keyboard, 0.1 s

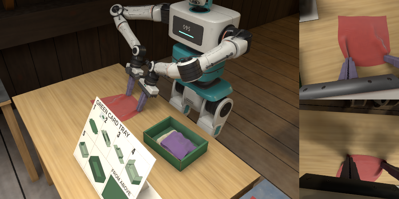R -125 903 1288, -26 93 -25, 49 -10 -86, 3. L -58 903 1144, -35 93 -9, -49 -9 87, 3. Base. Camera 920, 0 59 81, 100 0 0

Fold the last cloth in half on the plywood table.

R> r7 s1 e1 l1 L> d3 r7 s1 e1
